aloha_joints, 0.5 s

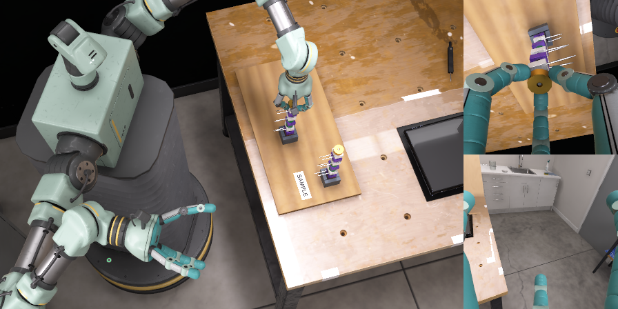R joints 32 96 18 141 -138 75 -31, 420 -373 563, 100 3 -7, 0 -94 -35, 142, tips 0 -82 147, 71 41 147, -71 41 147. L joints 126 26 -134 95 144 -76 109, 521 179 231, 0 0 -100, -77 -63 0, 26, tips 0 19 147, 19 -11 147, -19 -11 147. Torso joints 428. Camera 583 -677 1749, -12 40 -91, 97 23 -2
[2.191, 0.458, -2.338, 1.651, 2.516, -1.334, 1.905, 0.18, 0.000, 0.019, 0.147, 0.019, -0.011, 0.147, -0.019, -0.011, 0.147, 0.552, 1.670, 0.315, 2.456, -2.407, 1.309, -0.537, 1.00, 0.000, -0.082, 0.147, 0.071, 0.041, 0.147, -0.071, 0.041, 0.147, 0.428]

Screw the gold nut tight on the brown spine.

[2.061, 0.542, -2.112, 1.654, 2.423, -1.529, 1.505, 0.04, 0.000, 0.002, 0.138, -0.004, 0.002, 0.134, 0.004, 0.002, 0.133, 0.557, 1.660, 0.311, 2.462, -2.415, 1.319, -0.543, 1.00, 0.000, -0.082, 0.147, 0.071, 0.041, 0.147, -0.071, 0.041, 0.147, 0.430]
